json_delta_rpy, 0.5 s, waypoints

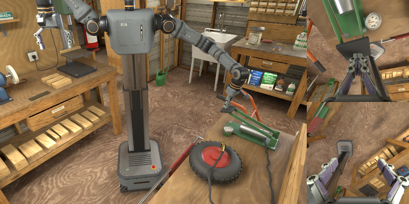R 401 -339 554, 0 0 -100, 0 -100 0, 106. L 354 549 150, -15 -9 -98, 50 -87 1, 0. Camera 1312 -5 814, -84 9 -53, 11 99 -1

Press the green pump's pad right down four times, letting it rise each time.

{"right": {"position": {"x": 2.1, "y": 2.4, "z": -0.2}, "rotation": {"roll": -0.1, "pitch": 0.0, "yaw": 0.0}}, "left": {"position": {"x": 31.1, "y": 31.5, "z": 86.6}, "rotation": {"roll": 0.1, "pitch": -0.1, "yaw": 0.1}}}
